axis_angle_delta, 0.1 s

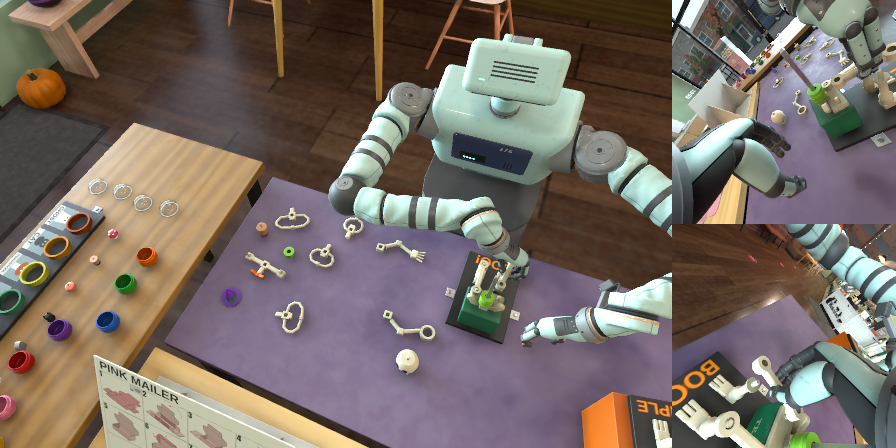R 403 122 135, 0 -1 -100, 0 100 -1, 7, tips 14 32 104, 18 53 107, 3 50 107. L 546 221 152, 0 0 -100, -34 94 0, 38, tips 12 -14 104, 18 -65 106, 4 -64 106. Base. Camera 1005 32 1098, -49 -28 -82, -41 91 -7

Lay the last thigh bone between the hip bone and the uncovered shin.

right position: 1.3 0.4 -0.9; rotation: 0.79 -0.45 -0.42 0.3; gripper: 0.0; thumb: 0.0 1.4 -0.5; index: 0.0 -0.5 -0.1; middle: 0.1 -0.9 -0.3
left position: 0.0 0.0 0.0; rotation: -0.42 0.56 0.72 0.1; gripper: 3.8; thumb: 0.0 0.0 0.0; index: 0.0 0.0 0.0; middle: 0.0 0.0 0.0
base: 0.0 0.0 0.0
